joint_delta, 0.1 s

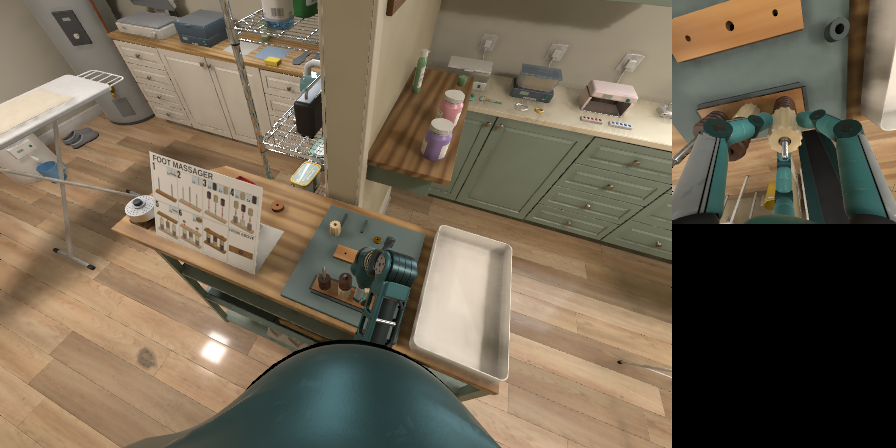R joints 15 4 120 28 -94 143, 428 -39 113, 0 0 -100, -85 -52 0, 34, tips 0 -24 152, 22 13 152, -22 13 152. Torso joints 769. Base. Camera 104 9 816, 60 7 -79, 12 -99 0

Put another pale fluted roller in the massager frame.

R500502507499493507502t500499500i501501500m499501500 B500500500
